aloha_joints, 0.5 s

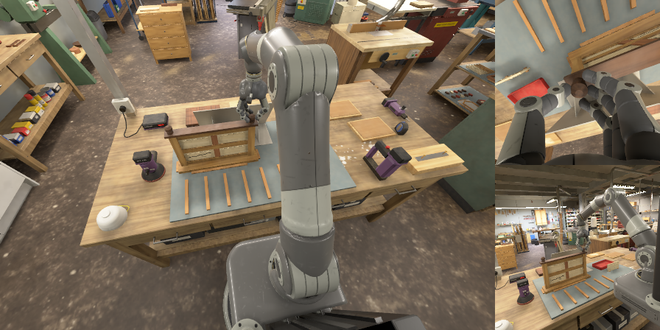R joints 2 33 2 77 -25 83 -89, 687 -12 301, 0 0 -100, 42 91 0, 27, tips 0 -23 176, 30 17 176, 0 27 178, -30 14 176. Torso joints 865. Base. Head -11 53. Camera 13 142 846, 59 -11 -80, -19 -98 0
[0.036, 0.578, 0.028, 1.339, -0.437, 1.453, -1.558, 0.17, 0.000, -0.023, 0.176, 0.030, 0.017, 0.176, 0.000, 0.027, 0.178, -0.030, 0.014, 0.176, 0.865, 0.000, 0.000, 0.000, -0.190, 0.930]

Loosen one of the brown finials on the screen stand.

[0.168, 0.590, 0.236, 1.335, -0.562, 1.458, -2.520, 0.08, 0.000, -0.016, 0.174, 0.030, 0.019, 0.177, 0.000, 0.018, 0.176, -0.030, 0.016, 0.177, 0.865, 0.000, 0.000, 0.000, -0.189, 0.929]
